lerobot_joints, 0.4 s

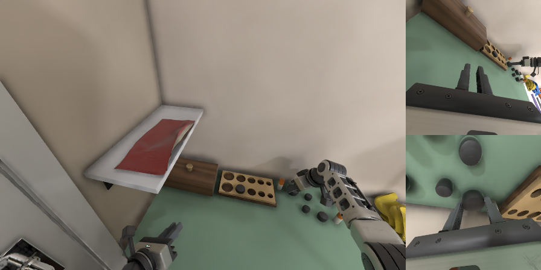R joints 34 25 0 49 33 -68 -36, 564 -406 30, 36 11 -93, -30 95 0, 47. L joints -29 3 -11 116 40 -25 -15, 371 86 92, 81 -45 -37, -24 -84 49, 15. Torso joints 483. Base. Head 0 34. Camera 128 0 615, 83 0 -56, 0 -100 0
{"right_j1.pos": 33.6, "right_j2.pos": 24.7, "right_j3.pos": -0.5, "right_j4.pos": 49.4, "right_j5.pos": 33.4, "right_j6.pos": -67.6, "right_j7.pos": -36.1, "right_grip.pos": 43, "left_j1.pos": -29.5, "left_j2.pos": 3.0, "left_j3.pos": -10.6, "left_j4.pos": 115.9, "left_j5.pos": 39.6, "left_j6.pos": -25.4, "left_j7.pos": -14.7, "left_grip.pos": 14, "t1.pos": 483.3, "forward.pos": 0.0, "left.pos": 0.0, "turn_left.pos": 0.0, "pan.pos": 0.0, "tilt.pos": 34.3}

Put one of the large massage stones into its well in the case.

{"right_j1.pos": 32.7, "right_j2.pos": 26.1, "right_j3.pos": -0.1, "right_j4.pos": 57.2, "right_j5.pos": 33.5, "right_j6.pos": -73.7, "right_j7.pos": -32.8, "right_grip.pos": 39, "left_j1.pos": -29.5, "left_j2.pos": 3.0, "left_j3.pos": -10.6, "left_j4.pos": 115.9, "left_j5.pos": 39.6, "left_j6.pos": -25.4, "left_j7.pos": -14.7, "left_grip.pos": 14, "t1.pos": 483.4, "forward.pos": 0.0, "left.pos": 0.0, "turn_left.pos": 0.0, "pan.pos": 0.2, "tilt.pos": 34.3}
